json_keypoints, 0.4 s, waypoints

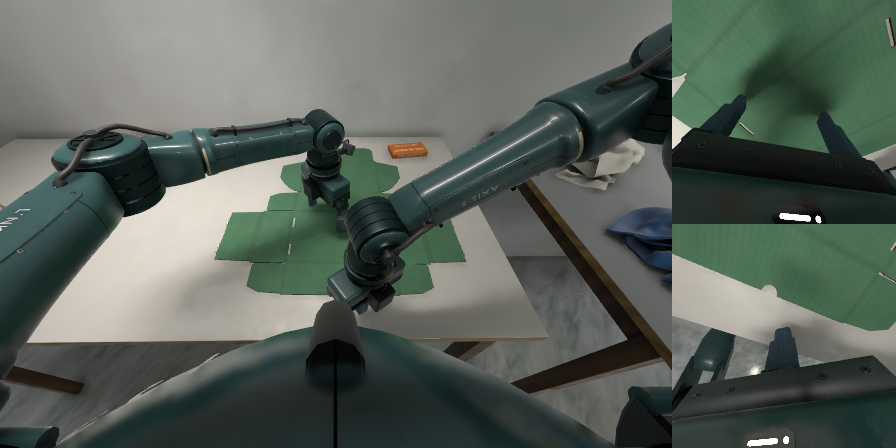R 296 -44 39, 0 1 -100, 56 -83 -1, 0. L 527 23 34, 0 0 -100, -77 -64 0, 100. Base. Head 0 49. Camera 107 0 473, 66 0 -75, 0 -100 0
{"right": {"points": [296.1, -45.5, 159.4, 290.6, -36.1, 39.4, 301.8, -52.7, 39.3]}, "left": {"points": [527.3, 22.6, 153.7, 481.0, -15.3, 33.7, 573.2, 60.9, 33.7]}, "base": [0.0, 0.0, 0.000], "head": [-0.002, 0.851]}

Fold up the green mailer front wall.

{"right": {"points": [315.7, -41.5, 130.9, 310.1, -32.2, 11.0, 321.3, -48.7, 10.8]}, "left": {"points": [527.4, 25.4, 124.2, 481.2, -12.6, 4.2, 573.4, 63.6, 4.2]}, "base": [0.0, -0.1, 0.000]}
